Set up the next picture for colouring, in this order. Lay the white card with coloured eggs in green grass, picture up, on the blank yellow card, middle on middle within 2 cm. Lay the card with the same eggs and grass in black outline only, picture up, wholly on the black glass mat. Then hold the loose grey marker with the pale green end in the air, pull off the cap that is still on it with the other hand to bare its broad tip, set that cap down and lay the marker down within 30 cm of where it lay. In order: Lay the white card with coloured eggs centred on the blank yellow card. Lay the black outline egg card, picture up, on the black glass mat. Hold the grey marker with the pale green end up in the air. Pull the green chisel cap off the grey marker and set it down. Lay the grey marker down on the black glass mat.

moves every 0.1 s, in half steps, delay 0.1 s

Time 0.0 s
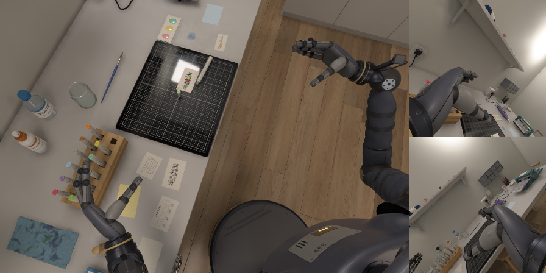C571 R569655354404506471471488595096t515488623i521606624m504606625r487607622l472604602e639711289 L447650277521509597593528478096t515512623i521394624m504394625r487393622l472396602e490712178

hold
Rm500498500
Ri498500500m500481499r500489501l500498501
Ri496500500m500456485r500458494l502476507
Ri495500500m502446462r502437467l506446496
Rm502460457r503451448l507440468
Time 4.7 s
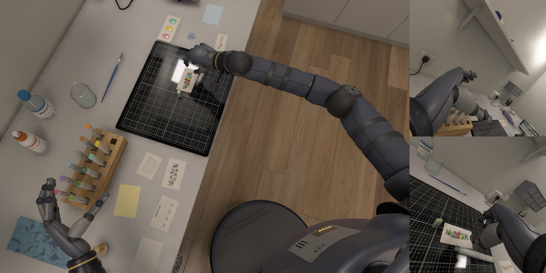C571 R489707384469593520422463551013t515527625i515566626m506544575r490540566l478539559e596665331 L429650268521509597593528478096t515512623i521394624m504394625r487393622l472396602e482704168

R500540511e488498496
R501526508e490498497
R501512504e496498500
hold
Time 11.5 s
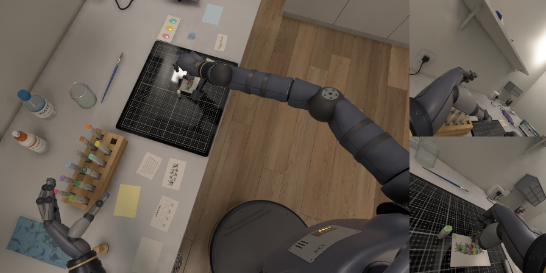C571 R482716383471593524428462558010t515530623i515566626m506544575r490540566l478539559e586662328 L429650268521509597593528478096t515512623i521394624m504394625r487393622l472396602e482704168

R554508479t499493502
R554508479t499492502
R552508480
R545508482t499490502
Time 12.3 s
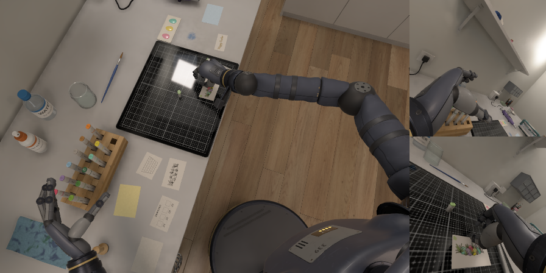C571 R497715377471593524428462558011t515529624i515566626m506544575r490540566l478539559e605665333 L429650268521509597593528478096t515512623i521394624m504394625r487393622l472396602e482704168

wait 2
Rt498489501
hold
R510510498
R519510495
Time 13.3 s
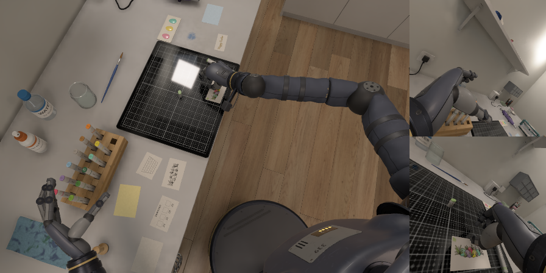C571 R505715374471593524428462558014t515525624i515566626m506544575r490540566l478539559e615666333 L429650268521509597593528478096t515512623i521394624m504394625r487393622l472396602e482704168

R541510484t499492501
R532510488
R519508495t498492501
Rt498493501
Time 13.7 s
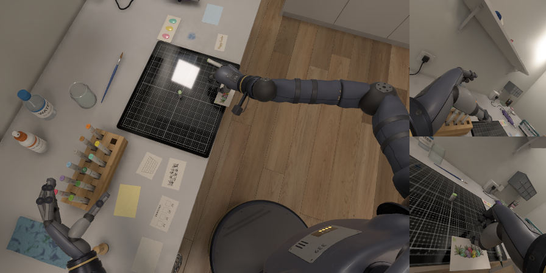C571 R511715371471593523428462558014t515526624i515566626m506544575r490540566l478539559e621666333 L429650268521509597593528478096t515512623i521394624m504394625r487393622l472396602e482704168

hold
hold
R501498504t499494501
R503486503503498501500
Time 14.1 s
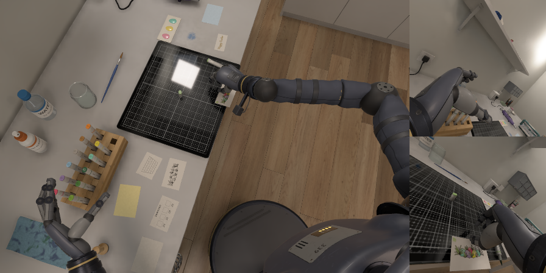C571 R511715371471593523428463559016t514524625i515566626m506544575r490540566l478539559e621666333 L429650268521509597593528478096t515512623i521394624m504394625r487393622l472396602e482704168

R513478499505490507500
R526478496506484515500t501504500
R538488494508480520500t501506499e566520483
R546500491509478524500t501506499e573536472
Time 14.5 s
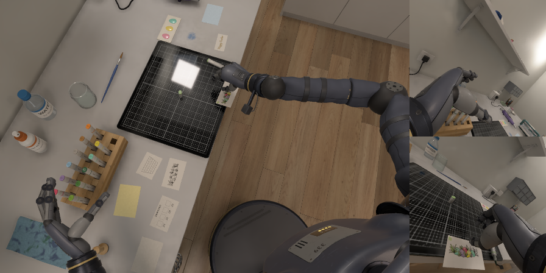C571 R516711370460589524426454549016t514524625i515566626m506544575r490540566l478539559e631667332 L429650268521509597593528478096t515512623i521394624m504394625r487393622l472396602e482704168

R549506489509476524500e570538466
R549506487509474524500e564530466
R549506487509474524500
R548508490509474524500
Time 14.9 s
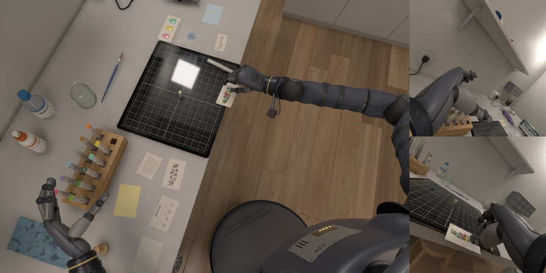C571 R524711368443580521428440534013t515527624i515566626m506544575r490540566l478539559e642672327 L429650268521509597593528478096t515512623i521394624m504394625r487393622l472396602e482704168

R548508490508474525500e537502484
R546508491508476527500e526496490
R536516492509476524500e508496499
R526526496509478522500e489502504
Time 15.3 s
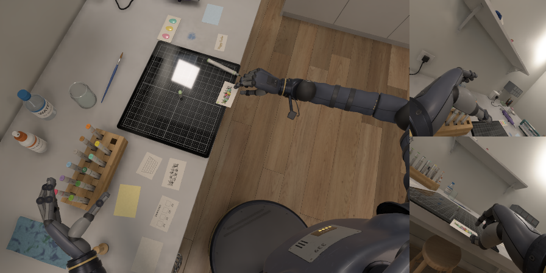C571 R534713366425565514437424514013t515527624i515566626m506544575r490540566l478539559e650673323 L429650268521509597593528478096t515512623i521394624m504394625r487393622l472396602e482704168

R512534497508480520500e469510510
R498538501507482517500e455516511
R477528501504488511500e448514514
R464516501500494506500e450506515
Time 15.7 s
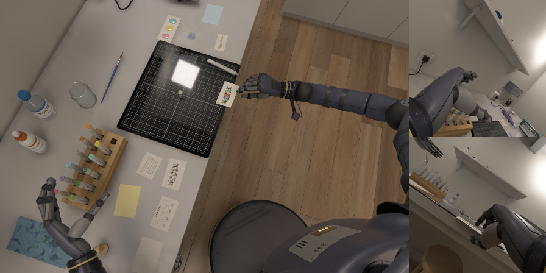C571 R534720365416554506446416503013t515527624i515566626m506544575r490540566l478539559e642675325 L429650268521509597593528478096t515512623i521394624m504394625r487393622l472396602e482704168

R464506501501498502500
R475502501
R487500501
hold
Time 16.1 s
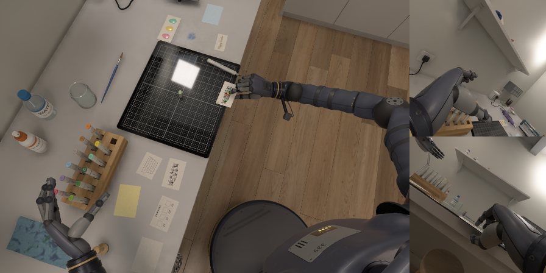C571 R528721366416553506447415503013t515527624i515566626m506544575r490540566l478539559e636676327 L429650268521509597594528478096t515512623i521394624m504394625r487393622l472396602e482704168

hold
Rt500504500i500496500
Rt500505500i500495500
Rt500505500i500494500
Rt500505500i501494500
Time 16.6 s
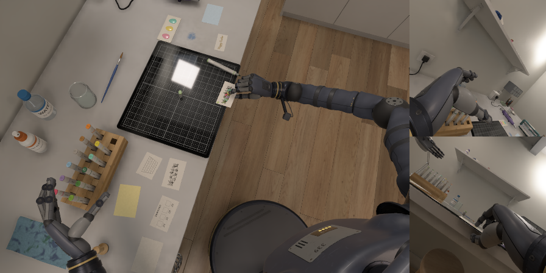C571 R528721366416553506447415503007t515530624i516562626m506544575r490540566l478539559e636676327 L429650268521509597593528478096t515512623i521394624m504394625r487393622l472396602e482704168

Rt500505500i500498500
Rt500505500
Rt500505500i500500499
Rt500505500
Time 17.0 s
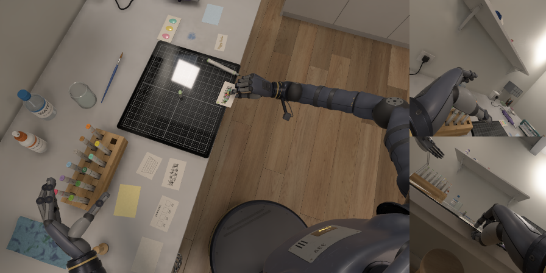C571 R528721366416553506447415503001t515536625i515560626m506544575r490540566l478539559e636676327 L429650268521509597593528478096t515512623i521394624m504394625r487393622l472396602e482704168

Rt500505500
Rt500502500i500499500
Rt500503498i501494498m500500499r500500499
Rt500505498i501492498m500500497r500500497l501501498
